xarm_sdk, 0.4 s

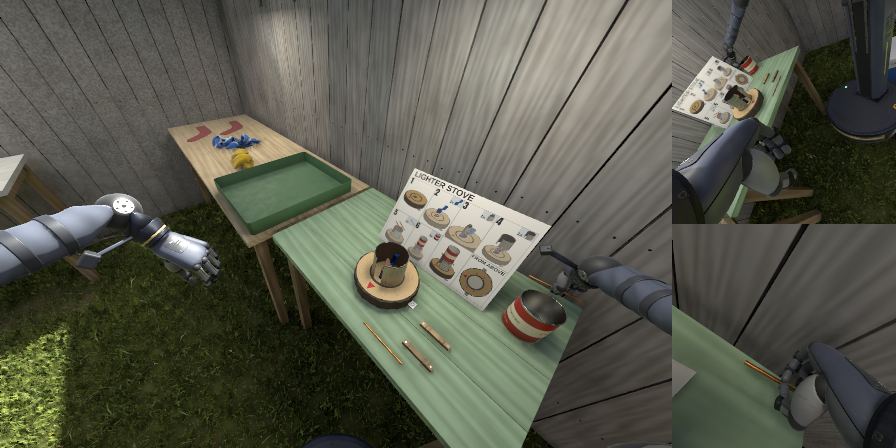R 468 -731 31, 0 0 -100, 55 -83 0, 0, tips 18 38 106, 19 54 108, 6 45 62, -10 43 56, -22 42 51. L 491 297 178, 1 3 -100, 23 97 3, 23, tips 15 -28 124, 21 -66 125, 4 -66 125, -12 -67 122, -27 -69 110. Base. Camera 135 -8 651, 75 -7 -66, -9 -100 0
right.set_servo_cartesian([467.8, -730.9, 30.9, -179.9, 0.1, 33.5])
right.set_gripper_position(0)
right.move_thumb(17.8, 38.0, 105.8)
right.move_index(19.1, 53.8, 107.7)
right.move_middle(6.4, 44.7, 62.3)
right.move_ring(-9.9, 43.3, 55.8)
right.move_little(-21.6, 41.6, 51.2)
left.set_servo_cartesian([490.6, 297.5, 178.0, 178.4, 0.1, 166.9])
left.set_gripper_position(207)
left.move_thumb(14.9, -27.6, 124.0)
left.move_index(21.3, -65.8, 125.1)
left.move_middle(4.3, -66.1, 125.1)
left.move_ring(-12.4, -66.6, 121.5)
left.move_little(-27.4, -69.2, 109.7)
base.move(0.0, 0.0, 0.0)

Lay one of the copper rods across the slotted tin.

right.set_servo_cartesian([432.3, -733.8, 99.0, -179.7, 0.0, 33.5])
right.move_thumb(18.5, 42.7, 103.6)
right.move_index(19.9, 49.1, 105.1)
right.move_middle(6.5, 44.7, 62.3)
right.move_ring(-10.0, 43.6, 55.5)
right.move_little(-21.2, 41.7, 51.3)
left.set_servo_cartesian([490.3, 297.6, 178.0, 178.4, 0.1, 166.9])
left.set_gripper_position(209)
left.move_thumb(14.8, -27.7, 124.0)
left.move_index(21.3, -65.9, 125.1)
left.move_middle(4.3, -66.0, 125.1)
left.move_ring(-12.4, -66.7, 121.5)
left.move_little(-27.3, -68.9, 109.4)
